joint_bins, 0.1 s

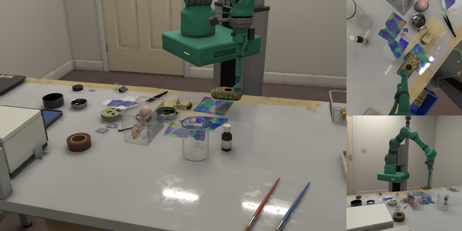R joints -70 21 25 83 -16 58 54, 252 531 72, 0 1 -100, 0 -100 -1, 0. Torso joints 497. Camera 962 1408 539, -43 -79 -44, -87 49 -3

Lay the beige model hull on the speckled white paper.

133 118 132 139 130 121 125 0 128
